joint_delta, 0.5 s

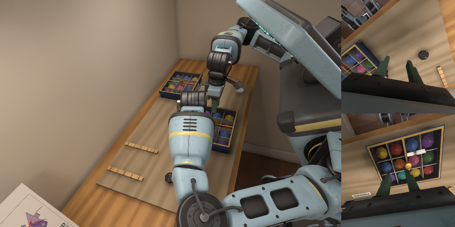R joints 138 27 -93 113 -74 88 -94, 422 -73 122, 0 0 -100, 0 100 0, 38. L joints 125 43 -79 118 99 -101 31, 437 171 116, 0 0 -100, 71 70 -1, 46. Torso joints 349. Base. Camera 290 623 693, 34 -68 -65, -92 -38 -9

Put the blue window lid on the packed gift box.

R497698491562483534369500 L499500499500499500500500 T501 B500500500
